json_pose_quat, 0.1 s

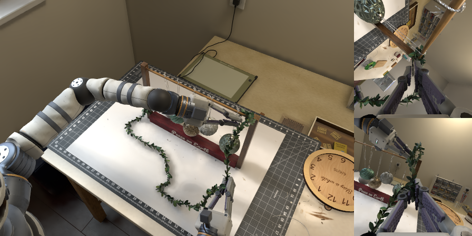R 620 54 226, 58 81 8, 76 -57 33, 6. L 679 212 308, 91 -29 -28, 40 53 75, 6. Camera 408 -258 975, 13 61 -79, 98 -20 0
{"right": {"position": [0.620, 0.054, 0.226], "rotation": [0.224, -0.543, -0.409, -0.698], "gripper": 0.006}, "left": {"position": [0.679, 0.212, 0.308], "rotation": [0.575, 0.453, 0.659, 0.172], "gripper": 0.006}}

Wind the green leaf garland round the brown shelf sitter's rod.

{"right": {"position": [0.621, 0.055, 0.223], "rotation": [0.216, -0.539, -0.410, -0.703], "gripper": 0.000}, "left": {"position": [0.679, 0.216, 0.317], "rotation": [0.585, 0.397, 0.697, 0.119], "gripper": 0.000}}
